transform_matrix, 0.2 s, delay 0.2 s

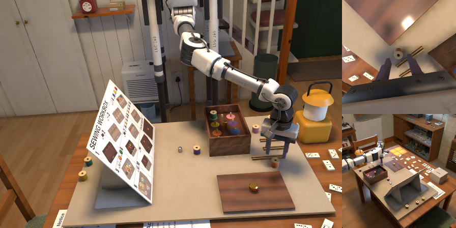R 839 279 88, 0 0 -100, -49 -87 0, 44. Base. Camera 1589 -32 789, -83 -5 -56, 1 100 -9
matrix: 0.874 -0.485 -0.004 0.839 -0.485 -0.874 0.005 0.279 -0.005 -0.002 -1.000 0.088; gripper: 0.044
base: 0.000 0.000 0.000

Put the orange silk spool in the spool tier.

matrix: 0.874 -0.486 0.002 0.840 -0.486 -0.874 0.005 0.280 0.000 -0.005 -1.000 0.081
